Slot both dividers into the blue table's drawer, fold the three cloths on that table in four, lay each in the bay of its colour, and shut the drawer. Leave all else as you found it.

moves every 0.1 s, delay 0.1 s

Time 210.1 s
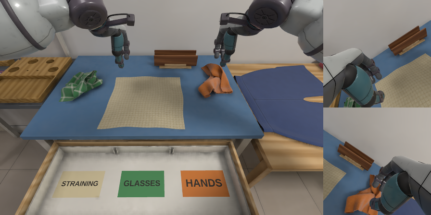C546 R559576385500600509502491600028t522534653i534582654m509582654e647544284 L464576387500600508498508400030t522467653i534416654m509417654e361534298 E500546

hold
hold
hold
hold
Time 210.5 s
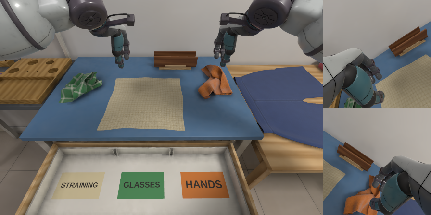C546 R559575385500600510502490600028t522534653i534582654m509582654e648544285 L464575387500600509498509400030t522467653i534416654m509417654e362534300 E500546

hold
hold
hold
hold
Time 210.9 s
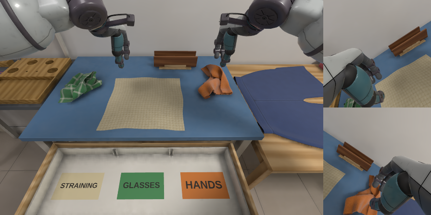C546 R559576385500600509502491600028t522534653i534582654m509582654e648544285 L464576387500600509498509400030t522467653i534416654m509417654e362534299 E500546

hold
E500502
E500510
E500517
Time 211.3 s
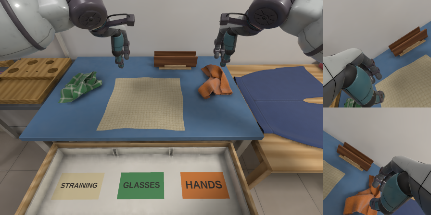C546 R559576385500600510502490600028t522534653i534582654m509582654e648544285 L464576387500600509498509400030t522467653i534416654m509417654e362534299 E500546

E500518
hold
hold
hold
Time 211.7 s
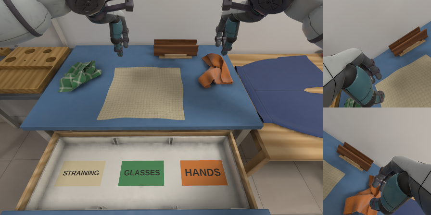C550 R559574386500600510502490600028t522534653i534582654m509582654e648543286 L464575388500600509498509400030t522467653i534416654m509417654e362533300 E500550

hold
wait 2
R504501501 L510503511t500501500
R507502502 L522507524499500500500i500499500
R511504504 L532511535498500500500t500493499i499503500m500504499
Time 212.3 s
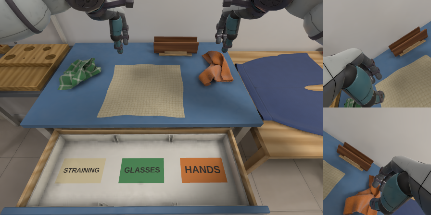C550 R559574386500600510502490600028t522534653i534582654m509582654e648543286 L465575389500600509498509400030t522467653i534416654m509417654e363533301 E500550

R513505505 L536513539t500500501i500501500m500501500e539502532
R514504505 L538513541499500500500t500498500i500501500m500501500e544502533
R512502504 L538512540499500500500t501488497i499506499m500506498e544503530
R512503504 L537512540t499500500i500501500m501500500e547505529
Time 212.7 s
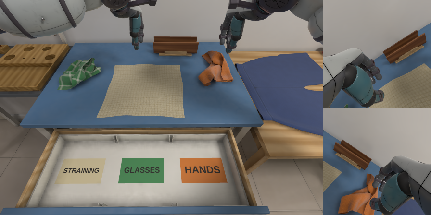C550 R564576387500600509502491600028t522534653i534582654m509582654e649543283 L479579404500600506498506400027t522465653i534418654m509418654e379534314 E500550

R513503504 L537512541500500500500t500498500i500501500m500501500e547505526
R514504504499500500500 L537513541500500500500t499507502i501498501m500497502e550506525
R513504504 L538513541500500500500t500504501m500498501e551506522
R512503504 L538512542500500500500i500499500e554505520
